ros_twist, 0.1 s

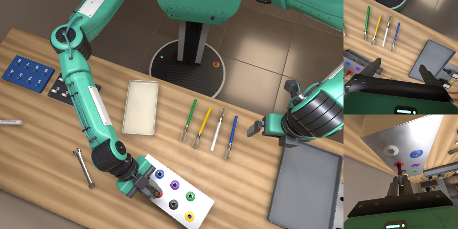R 849 -39 146, 38 62 -69, -86 52 0, 15. L 645 268 272, 0 0 -100, 0 100 0, 110. Camera 819 7 884, -30 -4 -95, -16 99 0

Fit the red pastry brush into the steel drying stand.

right_twist: {linear: {x: -0.001, y: 0.001, z: -0.005}, angular: {x: -0.01, y: -0.02, z: -0.01}}
right_gripper: {position: 0.042}
left_twist: {linear: {x: 0.000, y: 0.000, z: 0.000}, angular: {x: 0.00, y: 0.00, z: 0.00}}
left_gripper: {position: 0.110}
